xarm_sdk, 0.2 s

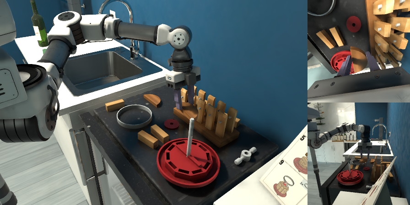R 698 -85 139, -3 -20 -98, 99 -13 0, 43. Base. Camera 175 -510 568, 56 63 -54, 75 -67 0
arm.set_servo_cartesian([697.9, -84.7, 138.6, -179.9, 11.8, 82.8])
arm.set_gripper_position(334)
base.move(0.0, 0.0, 0.0)

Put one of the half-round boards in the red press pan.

arm.set_servo_cartesian([666.0, -132.7, 127.9, -179.9, 11.8, 83.3])
arm.set_gripper_position(260)
base.move(-0.1, 0.2, 0.0)
